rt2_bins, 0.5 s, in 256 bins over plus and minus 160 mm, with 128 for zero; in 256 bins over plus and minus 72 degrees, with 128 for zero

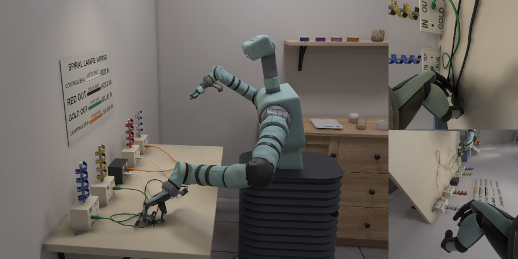R 461 -421 244, 66 -20 -72, 30 95 0, 15, tips 14 20 91, 14 59 92, 5 36 62. L 489 496 2, -2 60 -80, -100 -6 -1, 7, tips 15 -25 90, 15 -54 91, 5 -37 62. Base. Camera 225 1574 659, 11 -95 -28, -99 -11 0

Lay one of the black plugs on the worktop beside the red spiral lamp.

0 128 128 128 128 128 128 208 128 128 128 128 128 128 128 128 128 129 128 129 128 128 128 250 128 127 128 128 128 128 128 128 128 128 128 128
